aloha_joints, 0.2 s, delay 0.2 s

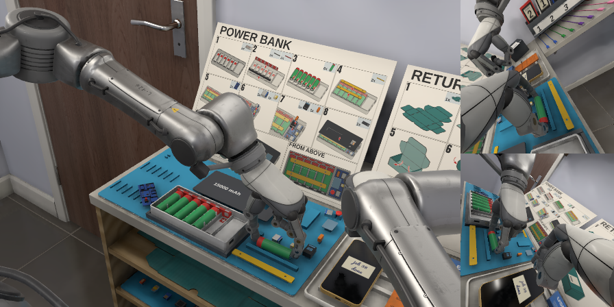R joints 39 69 -43 113 78 -39 -2, 657 -264 82, 18 19 -97, 64 72 26, 0, tips 23 48 87, 19 52 135, 7 47 80, -11 44 72. L joints 84 25 -89 93 80 -36 7, 599 -158 27, 0 -1 -100, -16 99 -1, 41, tips 12 -11 134, 17 -87 136, 7 -48 68, -11 -47 60. Torso joints 651. Base. Camera 65 -489 604, 66 53 -53, 63 -78 0
[1.461, 0.433, -1.552, 1.629, 1.403, -0.626, 0.129, 0.39, 0.012, -0.011, 0.134, 0.017, -0.087, 0.136, 0.007, -0.048, 0.068, -0.011, -0.047, 0.060, 0.689, 1.202, -0.742, 1.966, 1.360, -0.685, -0.040, 0.00, 0.023, 0.048, 0.087, 0.019, 0.052, 0.135, 0.007, 0.047, 0.080, -0.011, 0.044, 0.072, 0.651, 0.000, 0.000, 0.000]

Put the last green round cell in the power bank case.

[1.477, 0.440, -1.540, 1.632, 1.452, -0.638, 0.083, 0.25, 0.012, -0.021, 0.134, 0.017, -0.078, 0.135, 0.007, -0.048, 0.068, -0.011, -0.046, 0.061, 0.688, 1.202, -0.742, 1.966, 1.359, -0.684, -0.040, 0.00, 0.023, 0.047, 0.086, 0.018, 0.052, 0.135, 0.006, 0.047, 0.081, -0.011, 0.044, 0.072, 0.651, 0.000, 0.000, 0.000]
